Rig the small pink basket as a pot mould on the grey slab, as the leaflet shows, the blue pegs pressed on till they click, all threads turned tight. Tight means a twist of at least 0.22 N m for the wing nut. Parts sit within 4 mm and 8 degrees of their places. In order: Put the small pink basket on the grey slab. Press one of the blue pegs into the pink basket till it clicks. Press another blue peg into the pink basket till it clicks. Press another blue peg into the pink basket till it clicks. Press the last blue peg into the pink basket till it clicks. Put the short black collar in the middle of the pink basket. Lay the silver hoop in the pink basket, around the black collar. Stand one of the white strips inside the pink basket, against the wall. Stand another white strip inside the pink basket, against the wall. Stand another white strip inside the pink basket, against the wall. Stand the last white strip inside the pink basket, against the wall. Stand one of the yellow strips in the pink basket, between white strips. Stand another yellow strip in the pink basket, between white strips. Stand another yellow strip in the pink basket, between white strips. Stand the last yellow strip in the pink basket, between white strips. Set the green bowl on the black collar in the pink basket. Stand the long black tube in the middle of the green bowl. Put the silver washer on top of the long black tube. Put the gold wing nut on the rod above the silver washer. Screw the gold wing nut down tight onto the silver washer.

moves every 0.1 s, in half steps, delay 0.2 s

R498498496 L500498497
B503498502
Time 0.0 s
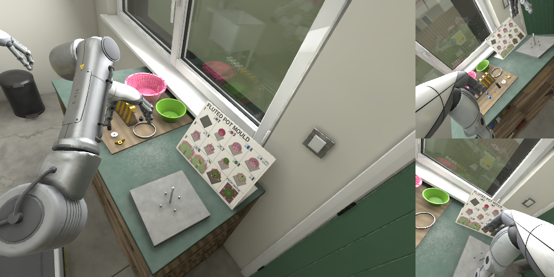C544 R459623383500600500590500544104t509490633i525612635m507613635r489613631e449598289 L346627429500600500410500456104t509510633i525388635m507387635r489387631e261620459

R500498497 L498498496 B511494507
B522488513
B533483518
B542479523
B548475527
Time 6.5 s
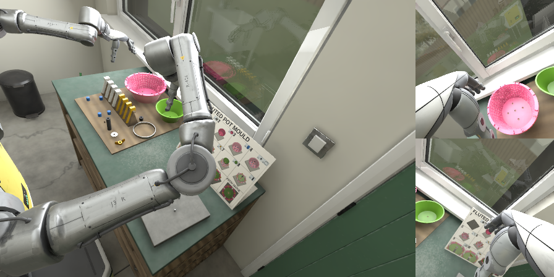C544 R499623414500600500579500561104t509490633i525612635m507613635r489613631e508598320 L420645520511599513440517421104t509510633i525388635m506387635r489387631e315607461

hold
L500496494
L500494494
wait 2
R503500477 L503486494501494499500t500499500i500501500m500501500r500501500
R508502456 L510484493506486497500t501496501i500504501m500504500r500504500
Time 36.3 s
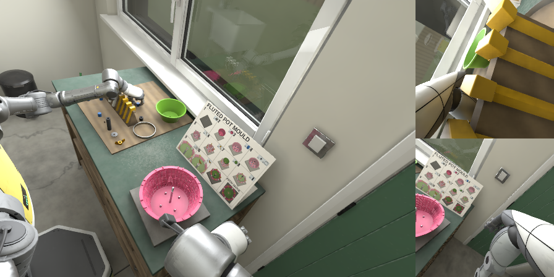C544 R530634293500600500579500561104t509490633i525612635m506613635r489613631e462587205 L439711511502592538401507489004t516464634i517434636m507452570r489455562e339688451

Lt500494498e484472518
L500498500t500495499e469442534
Lt500494499i501507498e466426540
Lt500492498i501509497r500499499e471424536
Lt500490497i501510497m500499499e476422533
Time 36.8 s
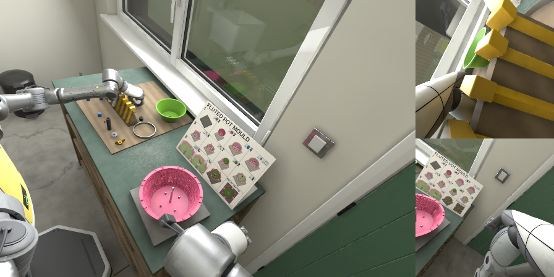C544 R530634293500600500579500561104t509490633i525612635m506613635r489613631e462587205 L439711511502592538401506489004t516464634i517434636m507452570r489455562e335682455

L497498497t500489496i502511496r500499498e484424529
Lt500488496i502512496m500499498e489426527
Lt500487496i502514495e494440520
L497498500t500487496
Lt500489497i502511497
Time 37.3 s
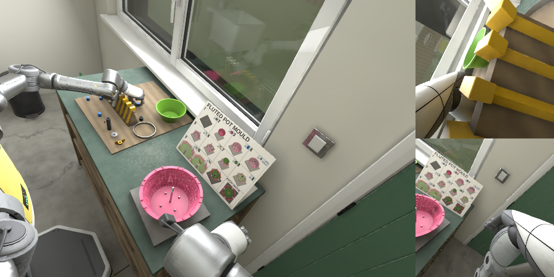C544 R530634293500600500579500561104t509490633i525612635m506613635r489613631e462587205 L439711511502592539401506489004t516463634i517435635m507451569r489453561e329661464

Lt499494498i501507498
Lt499495499i501506499m500501501r500500501
Lt499495499i501506498r500501501
L499484496t500490497i502511496m499501502r500501502
L499464490t501484495i503516494r500500501
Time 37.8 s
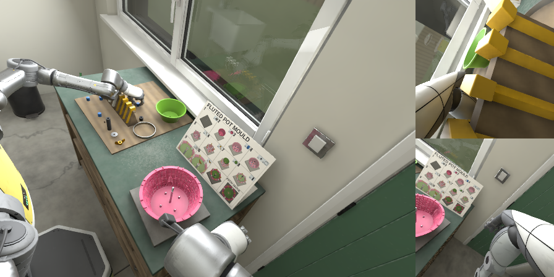C544 R530634293500600500579500561104t509490633i525612635m506613635r489613631e462587205 L439711511502592538401507489005t516464634i517435636m507451568r489453560e329658465

L498432483t501483494m500499500r500499500
L497400473t501483494i502516494m500499499r500499499
L501384469500504500500t501482494i502518494
L505388468500508503500t501479492i503522491m500500499r500500499
L516414452498510504500t502475490i505525489
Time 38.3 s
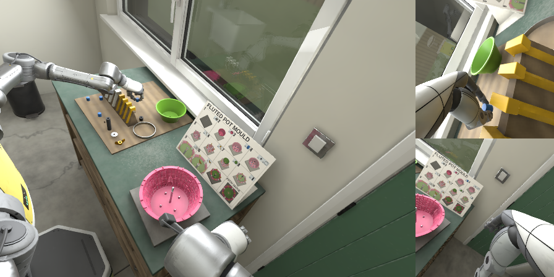C544 R530634293500600500579500561104t509490633i525612635m506613635r489613631e462587205 L438697508502592538401507489003t516463634i518435635m507451569r489453562e327650466

L528452424497512503500t502472488i505529487
L535480401497512503500t503469486i507531485e528502506
L540490388499512501500t502471487i506529486m500500499r500500499e539510507
L542494381499512501500t503469486i506531485
L543496380498512504500t503466484i507535482
